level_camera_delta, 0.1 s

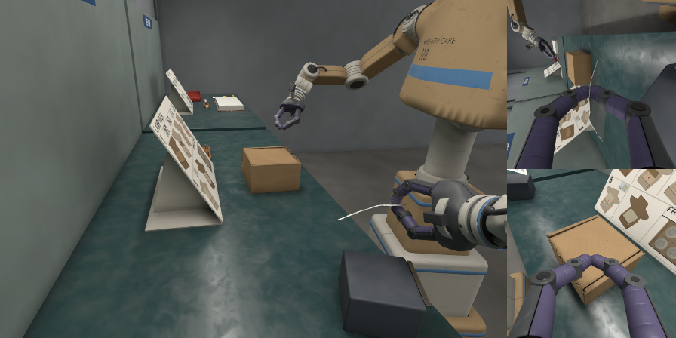R 107 250 988, -37 47 -80, -91 0 42, 0, tips 0 -7 146, 0 6 147. L 253 245 431, -15 40 90, 11 92 -39, 0, tips 0 5 145, 0 -7 146. Base. Camera 422, 1 39 92, 100 -2 0

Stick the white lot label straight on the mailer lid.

R453496486515493494500t500504498i500494497 L479498550505494498500t500492495i500515493 B500500500
